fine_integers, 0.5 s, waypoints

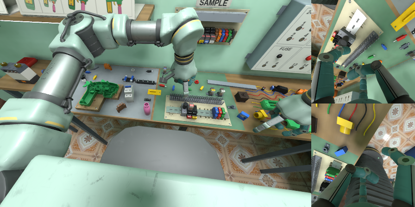R 325 -402 80, 0 0 -100, -100 1 0, 78, tips 0 26 105, 50 29 147, -50 29 147. L 449 -72 114, 11 -18 -98, 35 93 -13, 59, tips 0 -27 106, 37 -21 147, -37 -21 146. Base. Head 7 55. Camera 97 6 470, 57 7 -82, 12 -99 0
32488,-40152,7999,-22127,22283,-22,7838,0,2592,10544,5028,2884,14681,-5013,2854,14715,44887,-7180,11442,5220,29470,-2319,5909,0,-2734,10608,3713,-2127,14707,-3707,-2079,14645,0,0,0,1215,9527

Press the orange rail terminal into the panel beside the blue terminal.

32493,-40131,8007,-22138,22296,-47,7811,0,2583,10559,5025,2841,14691,-4982,2851,14728,51026,8971,11311,11780,24653,302,5919,0,-2703,10586,3799,-2093,14744,-3710,-2170,14662,-1,-17,1,1215,9527
